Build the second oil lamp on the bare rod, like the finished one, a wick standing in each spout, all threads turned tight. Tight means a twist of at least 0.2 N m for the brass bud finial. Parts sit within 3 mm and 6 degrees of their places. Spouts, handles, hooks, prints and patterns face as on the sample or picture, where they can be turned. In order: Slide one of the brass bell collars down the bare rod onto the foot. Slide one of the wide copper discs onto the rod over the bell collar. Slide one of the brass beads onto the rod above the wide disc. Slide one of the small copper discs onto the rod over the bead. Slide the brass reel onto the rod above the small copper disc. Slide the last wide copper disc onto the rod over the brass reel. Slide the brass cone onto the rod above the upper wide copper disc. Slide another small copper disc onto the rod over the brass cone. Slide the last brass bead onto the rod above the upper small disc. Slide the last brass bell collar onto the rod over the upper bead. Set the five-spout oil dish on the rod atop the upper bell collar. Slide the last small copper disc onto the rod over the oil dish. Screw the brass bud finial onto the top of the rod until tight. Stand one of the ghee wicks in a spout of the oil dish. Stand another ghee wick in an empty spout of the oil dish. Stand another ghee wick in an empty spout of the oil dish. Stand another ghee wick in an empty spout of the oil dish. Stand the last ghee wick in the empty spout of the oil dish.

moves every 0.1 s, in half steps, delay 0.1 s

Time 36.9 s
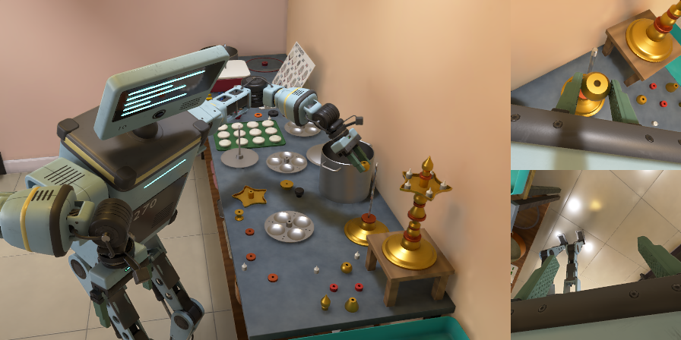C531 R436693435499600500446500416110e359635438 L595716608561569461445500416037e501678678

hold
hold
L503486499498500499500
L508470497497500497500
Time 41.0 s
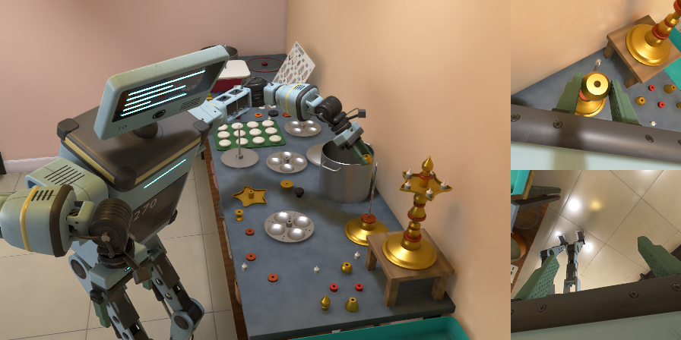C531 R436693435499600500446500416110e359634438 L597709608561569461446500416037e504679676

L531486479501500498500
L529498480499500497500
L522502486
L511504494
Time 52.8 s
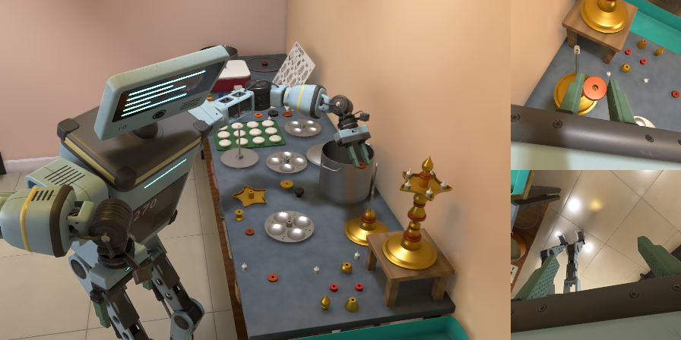C531 R436693435499600500446500416110e359635438 L594714609530569433409499459032e506680675

L526484510498492499500
L509494504
hold
hold
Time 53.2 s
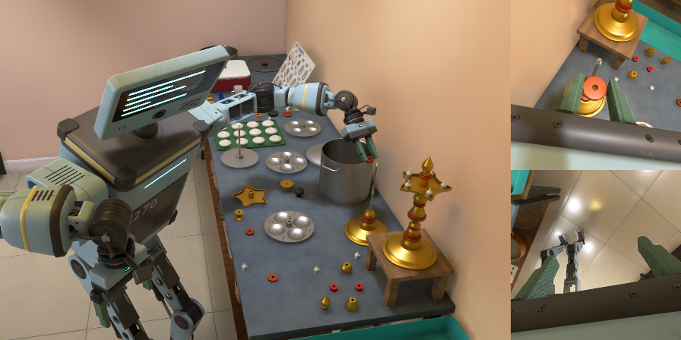C531 R436693435499600500446500416110e359635438 L599712611533568435411500454032e508682672

L501498498
L502484495498500499500
L508472488497500497500
L513472475495500496500
L518482464495500498500
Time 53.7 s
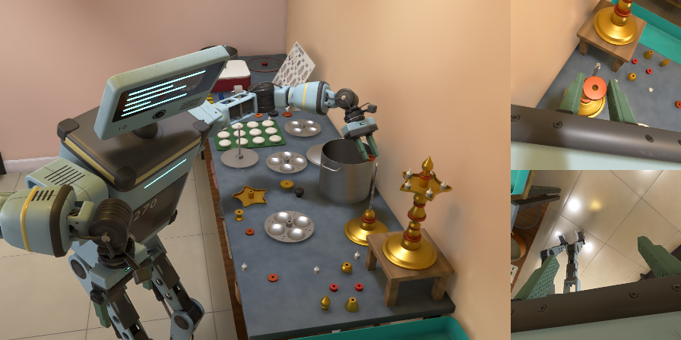C531 R436693435499600500446500416110e359635438 L601708610534567434411500454032e510682671

L518494464
L515500472498500499500
L509504484
L502508495
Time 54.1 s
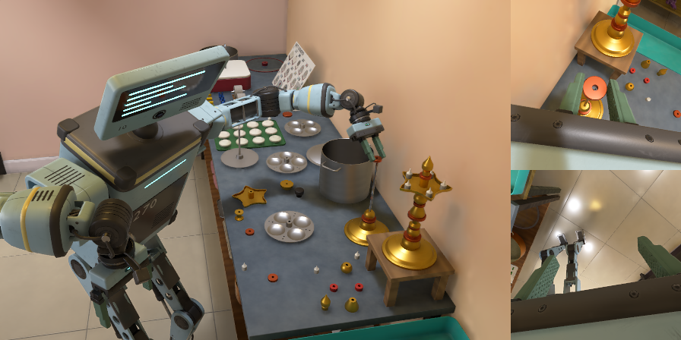C531 R436693435499600500446500416110e359635438 L604707603535565432411500455032e514685667

L499512502
L499512502
L500512500
L497512501
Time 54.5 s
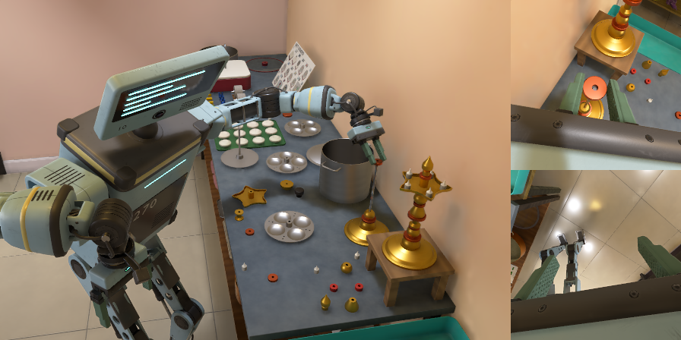C531 R436693435499600500446500416110e359635438 L604709603535565432411500454032e514685667

L497512503
L498512504
L499514502
L499514502
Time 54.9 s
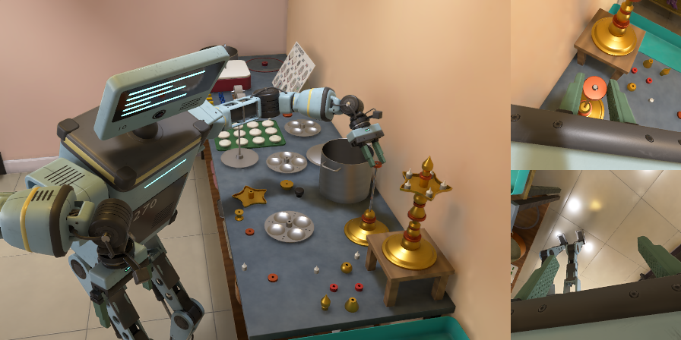C531 R436693435499600500446500416110e359635438 L604711603535564432411500454032e513685668

hold
hold
hold
L500514500505500502500
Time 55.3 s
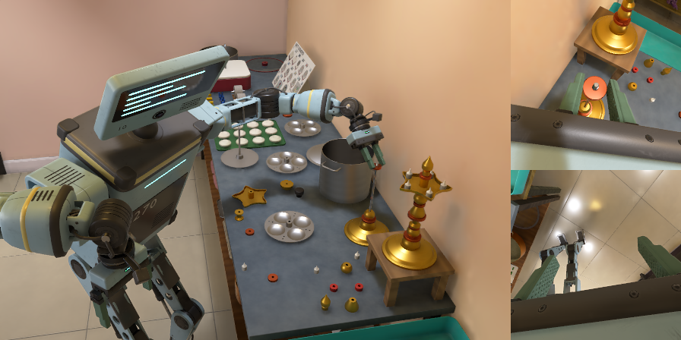C531 R436693435499600500446500416110e359635438 L604713603535564432411500454032e513685668

L501528498509500504500
L501536498507500503500
L500540500
L500558500
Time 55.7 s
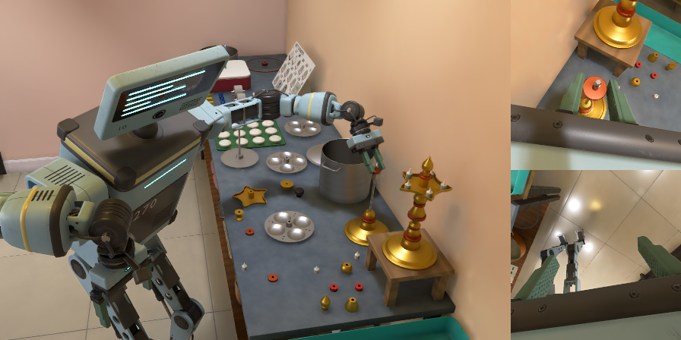C531 R436693435499600500446500416110e359635438 L604719602533568435411500454032e514687667

L500578500
L500592500e502516496
L500596500e506520492
L500594500e505524489
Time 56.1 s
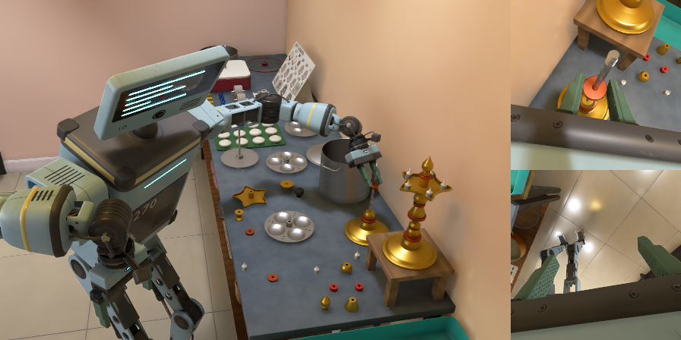C531 R436693435499600500446500416110e359635438 L604737602533568435411500454032e515691665

L499590502e506530485
L499572502
L499556502
L500536500
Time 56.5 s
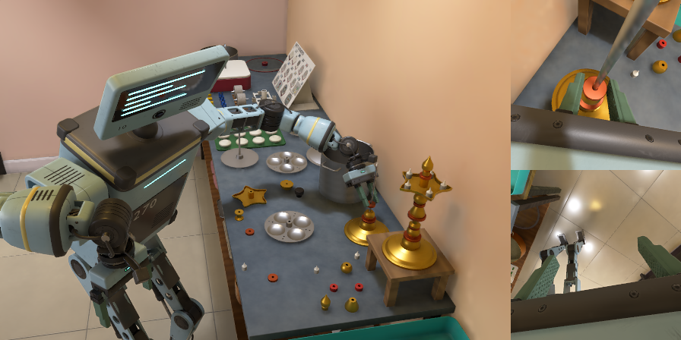C531 R436693435499600500446500416110e359634438 L604755602533568435411500454032e516697662

L500520500
L498508499
L498508499502502501500
hold
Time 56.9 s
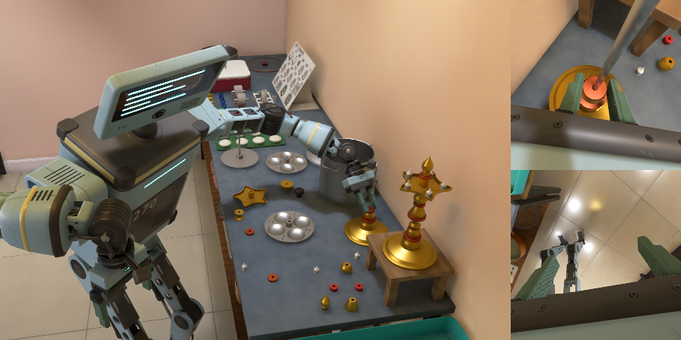C531 R436693435500600500446500416110e359634438 L604758602534568435411500454032e516698662

hold
L502500501500500500500
hold
hold
hold
